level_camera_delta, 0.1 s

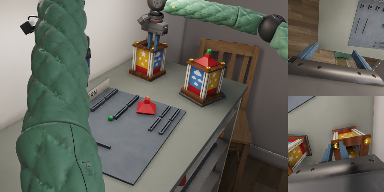R 85 544 1445, 0 100 0, -82 0 57, 22. L -144 369 664, 0 100 0, 52 0 85, 110. Base. Camera 709, 4 48 87, 100 -8 0

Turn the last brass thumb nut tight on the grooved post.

R500501501500525500494 L500500500 B500500500
